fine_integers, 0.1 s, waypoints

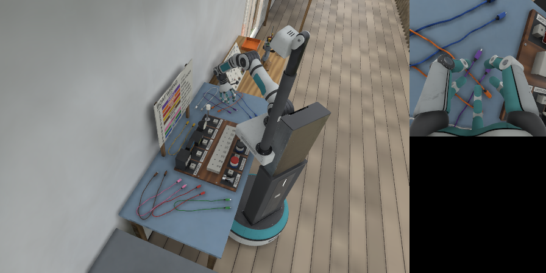R 589 -55 881, -46 -20 -87, -12 98 -16, 52, tips 0 -34 147, 32 -10 147, 20 27 147, -20 27 147, -32 -10 147. Base. Camera -613 922 2196, 55 -35 -76, -50 -87 4
58859,-5536,88104,1123,-26413,2495,5186,0,-3402,14668,3174,-1012,14672,1984,2747,14675,-1984,2746,14675,-3173,-1012,14673,0,0,0

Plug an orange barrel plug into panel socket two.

58861,-5584,84907,1196,-26355,2395,5205,0,-3417,14726,3212,-1012,14683,2012,2773,14686,-2013,2773,14687,-3213,-1013,14684,-1,0,0
